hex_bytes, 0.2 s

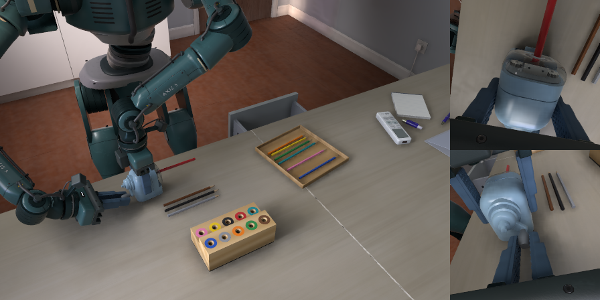R -257 728 663, 76 42 50, 55 1 -84, 14. L -216 713 710, 1 100 0, 55 -1 -84, 61. Base. Camera 762, 0 65 76, 100 0 0

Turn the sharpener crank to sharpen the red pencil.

7FB69B801800800800E448008008008008008009A7800800800
